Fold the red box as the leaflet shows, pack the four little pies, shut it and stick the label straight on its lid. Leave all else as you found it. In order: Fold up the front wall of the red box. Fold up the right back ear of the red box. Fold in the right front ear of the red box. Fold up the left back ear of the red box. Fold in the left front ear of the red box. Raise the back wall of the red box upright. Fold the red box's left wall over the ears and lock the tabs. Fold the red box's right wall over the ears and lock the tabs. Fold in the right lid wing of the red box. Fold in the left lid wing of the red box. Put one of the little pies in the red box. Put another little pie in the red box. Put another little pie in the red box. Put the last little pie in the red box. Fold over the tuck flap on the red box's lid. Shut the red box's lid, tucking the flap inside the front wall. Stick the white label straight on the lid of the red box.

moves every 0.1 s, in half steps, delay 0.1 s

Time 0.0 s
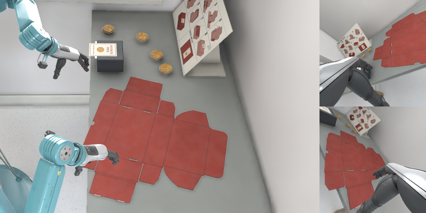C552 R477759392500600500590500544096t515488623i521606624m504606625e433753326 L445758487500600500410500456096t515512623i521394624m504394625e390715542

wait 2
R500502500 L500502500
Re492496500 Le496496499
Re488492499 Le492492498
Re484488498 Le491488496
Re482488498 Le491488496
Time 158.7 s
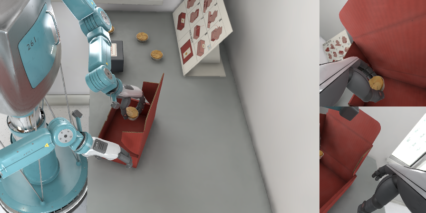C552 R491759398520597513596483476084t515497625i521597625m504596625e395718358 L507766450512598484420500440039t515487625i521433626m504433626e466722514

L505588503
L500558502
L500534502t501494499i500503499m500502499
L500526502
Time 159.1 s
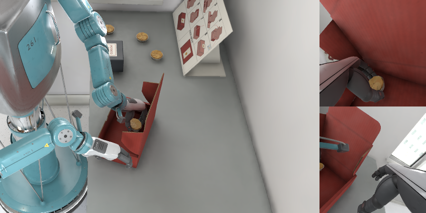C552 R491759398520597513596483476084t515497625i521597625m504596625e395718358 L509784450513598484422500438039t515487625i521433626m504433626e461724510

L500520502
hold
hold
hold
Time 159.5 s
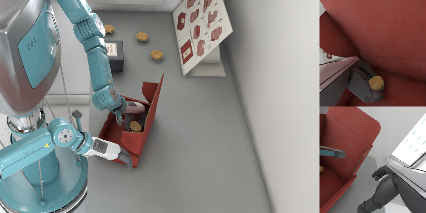C552 R491759398521597513596483476084t515497625i521597625m504596625e395718358 L509787450513598484422500438039t516487624i521433625m504433625e461724510

Lt500497500i500501500m500501500
Lt499500500i499500500m500501500
Lt500501500i500499500m500499500
Lt500502500i500498500m500498500
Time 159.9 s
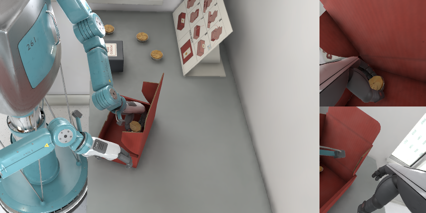C552 R491759398521597513596483476084t515497625i521597625m504596625e395718358 L509787450513598484422500438040t515488624i521433625m504433625e461724510

Lt500502500i500498500m500497500
Lt500503500i500497500m500497500
Lt500507500i500488500m500488500
Lt500511500i500482500m500484500
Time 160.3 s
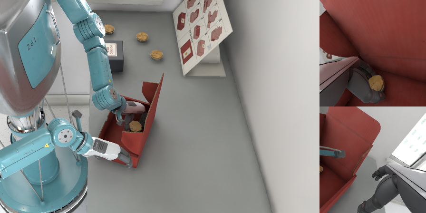C552 R491759398520597513596483476084t515497625i521597625m504596625e395718358 L509787450513598484422500438047t515491624i521429625m504429625e461724510

Lt500514500i500480500m500483500
Lt500512500i500484500m500483500
Lt500505500
Lt500499500
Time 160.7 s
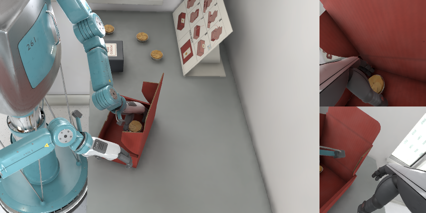C552 R491759398521597513596483476084t515497625i521597625m504596625e395718358 L509787450513598484422500438085t515507624i521406626m504407626e461724510

Lt500496500
L500498498
hold
hold
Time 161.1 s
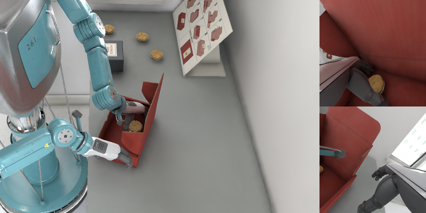C552 R491759398520597513596483476084t515497625i521597625m504596625e395718358 L509786450513598484422500438084t515503625i521404626m504403626e461724510

L500474500e512496509
L500432500e522490520
L500400502500504500500e527486523
L495388503502510500500e529482524
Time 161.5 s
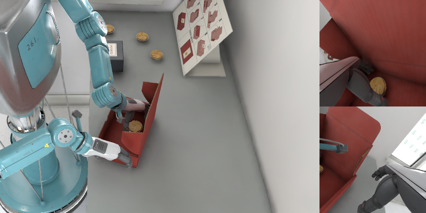C552 R491759398520597513596483476084t515497625i521597625m504596625e395718358 L509780450513598484422500438084t515503625i521404626m504403626e463723512

L490388506504518501500e531480524
L484390508508524502500e534478523
L481402510508526502500e532478520
L482422508506522501500e528480513
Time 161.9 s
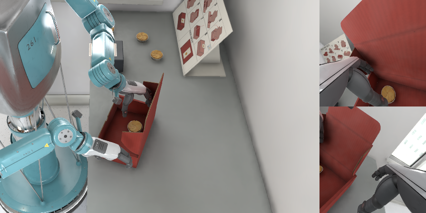C552 R491759398520597513596483476084t515497625i521597625m504596625e395718358 L506754451510598485414501449084t515503625i521404626m504403626e471718518

L483436502504518501500e560442517
L483438504503518503500e592396519
L480424514505520503500e600364521
L472410522507524504500e582360520
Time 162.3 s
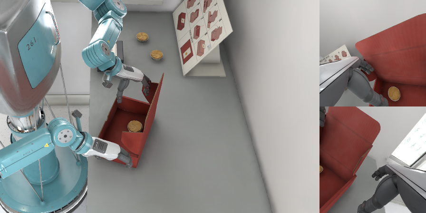C552 R491759398521597513596483476084t515497625i521597625m504596625e395718358 L503740453508599487407502463084t515503625i521404626m504403626e487700522

L473408541508528502500e559368535
L479420561509528504500e538392563
L496456583509528504500e513430598
L511490597507530504500e489462627
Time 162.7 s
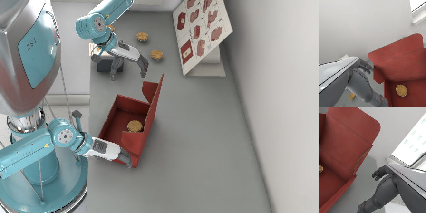C552 R491759398521597513596483476084t515497625i521597625m504596625e395718358 L498723463505600491402503482084t515503625i521404626m504403626e495678534

L522520604507530504500e469480641
L527536601507528504500e454488637
L532546594508528502500e442492626
L533554591506528501500e432494615
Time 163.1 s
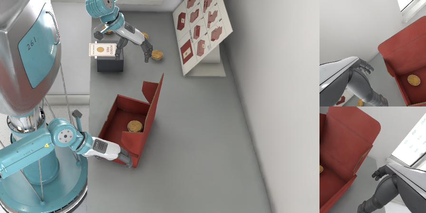C552 R491759398521597513596483476084t515497625i521597625m504596625e395718358 L502727484501600496400501503084t515503625i521404626m504403626e486675563

L533558591506524501500e430494600
L533558591504520501500e429492586
L534558589502512500500e436494567
L534560587e444496552
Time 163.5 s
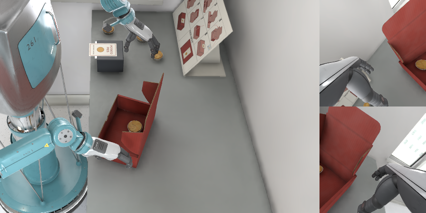C552 R491759398521597513596483476084t515497625i521597625m504596625e395718358 L509739503500600500402500519084t515503625i521404626m504403626e472674581

L536560587e451498539
L534562587e459496531
L534562587e465500524
L534562587e473502518
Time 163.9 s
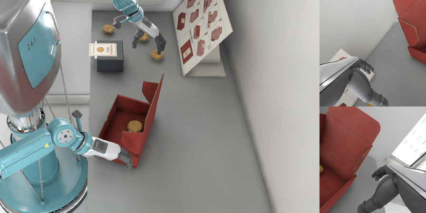C552 R491759398521597513596483476084t515497625i521597625m504596625e395718358 L517752521500600500402500520084t515503625i521404626m504403626e464674588

L534560587
L535560585
L534562587
L533560582
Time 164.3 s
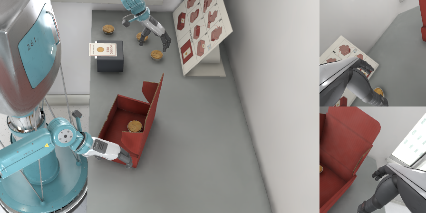C552 R491759398520597513596483476084t515497625i521597625m504596625e395718358 L524765539500600500402500520084t515503625i521404626m504403626e461675589

L522538555
L509514521
hold
hold
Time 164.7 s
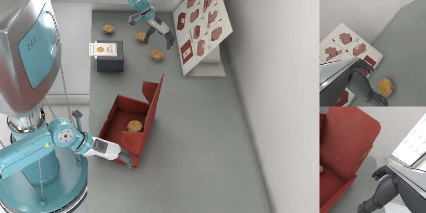C552 R491759398520597513596483476084t515497625i521597625m504596625e395718358 L528772549500600500402500520084t515503625i521404626m504403626e461676589

hold
L500522498t500496500i500504500m500504500
L499542498
L499552498t500496500m500504500
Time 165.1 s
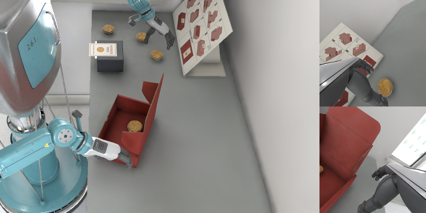C552 R491759398521597513596483476084t515497625i521597625m504596625e395718358 L528775548500600500402500520080t516501625i521406626m504405626e462679587

L500552500t500496500i500503500m500505500
L500552500t500496500i500503500
L500548500t500496500i500503500m500505500
L500530498t500496500i500503500m500505500
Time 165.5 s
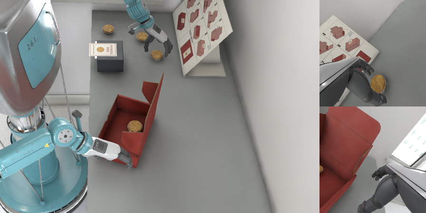C552 R491759398520597513596483476084t515497625i521597625m504596625e395718358 L528786548500600500402500520070t516496625i521410626m504411626e464686584

Lt500496500i500503500m500505500
Lt500496500i500504500m500505500
Lt500496500i500504500m500505500
Lt500496500i500504500m500505500
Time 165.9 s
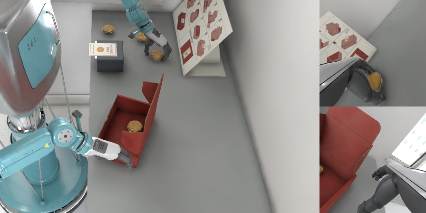C552 R491759398521597513596483476084t515497625i521597625m504596625e395718358 L528788548500600500402500520061t516491625i521414626m504417626e464687583

Lt500496500i500504500m500506500
Lt500496500i500504500m500506500
Lt500496500i500504500m500506500
Lt499501500i500505500m500500499
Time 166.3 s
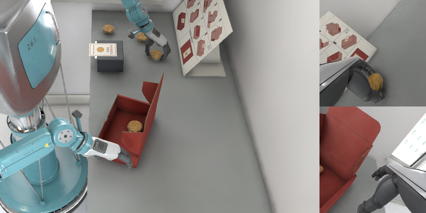C552 R491759398520597513596483476084t515497625i521597625m504596625e395718358 L528788548500600500402500520052t516488625i521419626m504422626e464687583

Li500505500
Li500506500
Li500506500
Lt500498500i500501500
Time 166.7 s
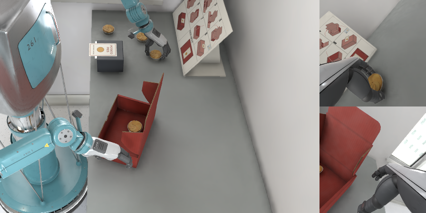C552 R491759398520597513596483476084t515497625i521597625m504596625e395718358 L528788548500600500402500520050t515489625i521425626m504423625e464687583

Lt501493499i500502499m500501500
Lt501492499
Li500504499m500502500
Lt500495500i500505499m500503500
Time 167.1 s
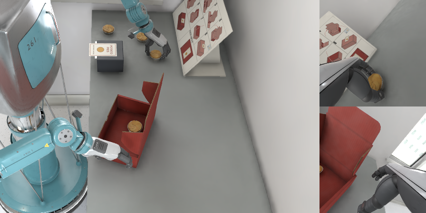C552 R491759398520597513596483476084t515497625i521597625m504596625e395718358 L528788548500600500402500520048t515487624i521425625m504423625e464687583

L499476498
L494434490500502500500m500502500e494450523
L483412469500510500500i500504500
L465424440500520500500
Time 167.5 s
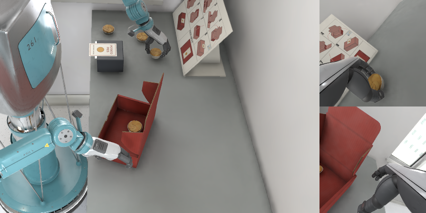C552 R491759398520597513596483476084t515497625i521597625m504596625e395718358 L528782547500600500402500521046t515486624i521426625m504424625e463683585

L452446418500526500500
L448458409500528500500
L447466405500528500500t500494500i500505500m500502500
L446472402500530502500e520500486
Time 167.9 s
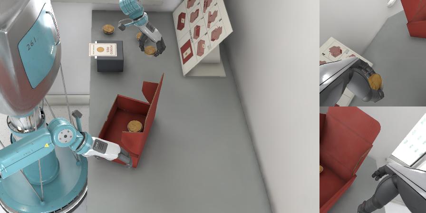C552 R491759398520597513596483476084t515497625i521597625m504596625e395718358 L519769532500600500407500536045t515486624i521426625m504424625e461677588

L446476402500530502500e527502482
L448478403500528500500e530508477
L450480401500528500500
L453480398500528502500
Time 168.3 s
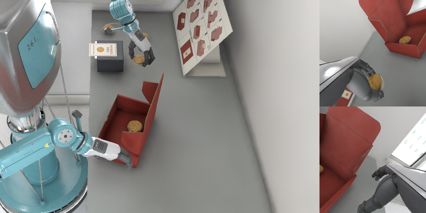C552 R491759398520597513596483476084t515497625i521597625m504596625e395718358 L507764512500600500416500555044t515485625i521427626m504425625e466678585

L458482395500528502500
L463484392498528501500e554516439
L471486392498530500500e559512428
L480488390500528500500
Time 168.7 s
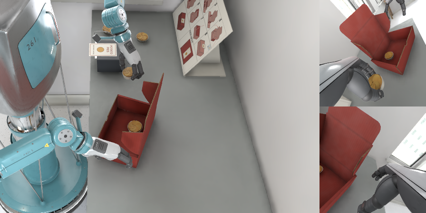C552 R491759398521597513596483476084t515497625i521597625m504596625e395718358 L497759487500600500431500573043t515485625i521428626m504425625e479682571

L489492388500528500500
L497494386498528500500t500494499i500506499m500504499
L507498386498528500500e548494398
L517502389500528500500e543488393
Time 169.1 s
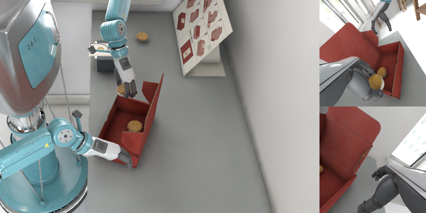C552 R491759398520597513596483476084t515497625i521597625m504596625e395718358 L495758464500600500448500585042t515484624i521428626m504427625e490684551

L525510391500528500500e533488391
L527520391498528501500
L524536403498528500500
L520560420500526500500
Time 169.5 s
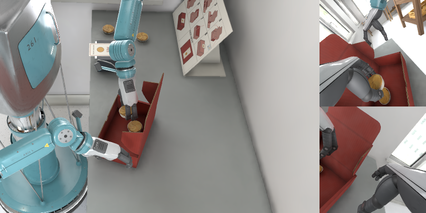C552 R491759398520597513596483476084t515497625i521597625m504596625e395718358 L500761441499600500466500594041t515484624i521429626m504427625e495682527

L513586446500518500500
L507602473498508500500
L501592494
L501562502t501494500i499504499m500501500
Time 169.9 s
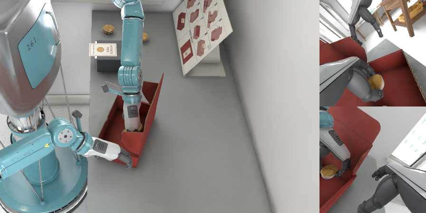C552 R491759398520597513596483476084t515497625i521597625m504596625e395718358 L502779431499600500477500597041t515484624i521429626m504428625e491691513

L501536502e484532496
L500526502i499503499e486526499
L500520502500500498500t501495500e490516498
hold
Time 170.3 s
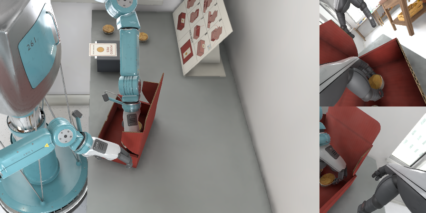C552 R491759398521597513596483476084t515497625i521597625m504596625e395718358 L502786431499600500477500597040t515484625i521429625m504427625e488695512

hold
Lt500496499
hold
hold
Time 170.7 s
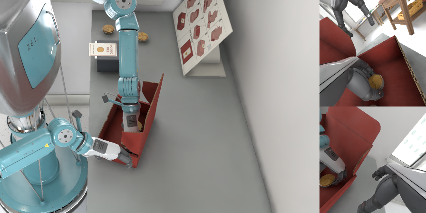C552 R491759398520597513596483476084t515497625i521597625m504596625e395718358 L502787431500600500477500597040t516484624i520429625m504428625e488696512

hold
Lt500498500i500502500
Lt500500501i500499500m500499500
Lt500501500
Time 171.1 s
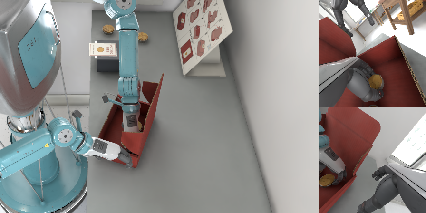C552 R491759398520597513596483476084t515497625i521597625m504596625e395718358 L502787431500600500477500597041t515484624i521429625m504428625e488696512

Lt500501500i500498500m500498500
Lt500502500i500498500m500497500
Lt500503500i500497500m500497500
Lt500508500i500489500m500491500
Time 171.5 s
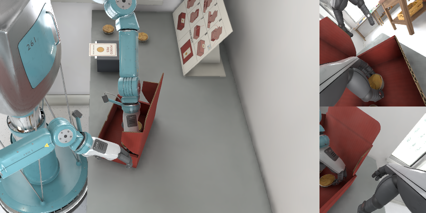C552 R491759398520597513596483476084t515497625i521597625m504596625e395718358 L502787431500600500477500597045t515486625i521426625m504425625e488696512

Lt500512500i500484500m500486500
Lt500516500i500482500m500483500
Lt500511500i500487500m500487500
Lt500505500
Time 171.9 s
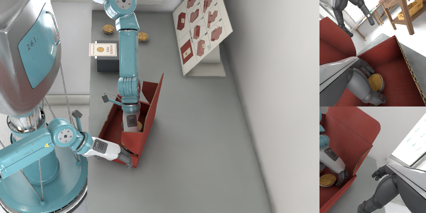C552 R491759398521597513596483476084t515497625i521597625m504596625e395718358 L502787431500600500477500597072t515498625i521411626m504411625e488696512

hold
hold
hold
hold
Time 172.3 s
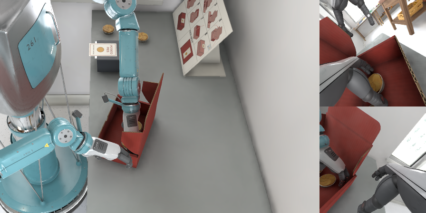C552 R491759398520597513596483476084t515497625i521597625m504596625e395718358 L502787431500600500477500597084t515503625i521404626m504404625e488696512

L500498500
L500474502498500501500
L501430504493502502500
L500402516491504502500
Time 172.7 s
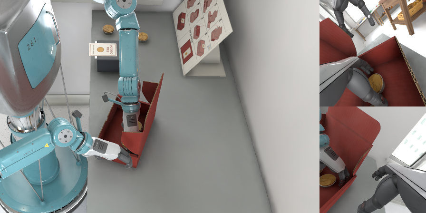C552 R491759398521597513596483476084t515497625i521597625m504596625e395718358 L502784432500600499477501597084t515503625i521404626m504404625e490693516

L496400540491504502500
L494418566489504503500
L492442591489504503500
L489464604e496460608
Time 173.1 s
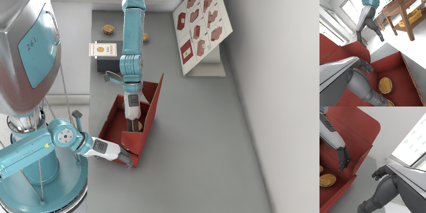C552 R491759398521597513596483476084t515497625i521597625m504596625e395718358 L502765441498600491479508598084t515503625i521404626m504404625e494683536

L487478610
R500500500 L489484611
L489490613502500500500
L488494615
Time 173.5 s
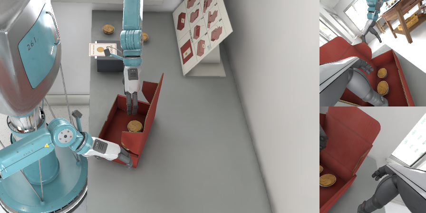C552 R491759398521597513596483476084t515497625i521597625m504596625e395718358 L500760464498599490480510597084t515503625i521404626m504404625e489676557

L488496615504498501500
L489496613504498501500
L489498611504496501500e457458566
L489500611504488501500e435482579
